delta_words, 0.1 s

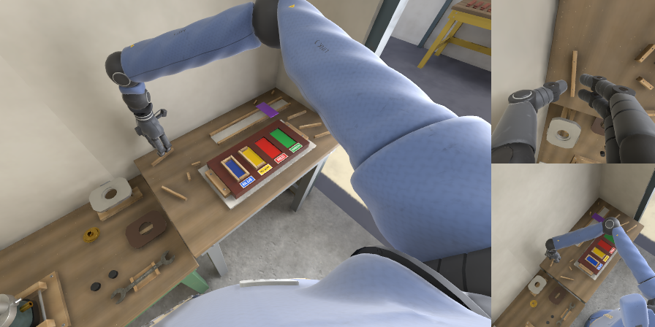R -364 664 578, -9 99 7, 78 11 -61, 20, tips 0 -22 176, 15 20 178, -15 20 178. Base. Head -13 53. Camera 743, 0 80 60, 100 0 0

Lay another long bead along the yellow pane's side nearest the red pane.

R left 1 down 4 away 1 tipaway 0 close 1t500500500i500500500m500500500 B500500500 E500499
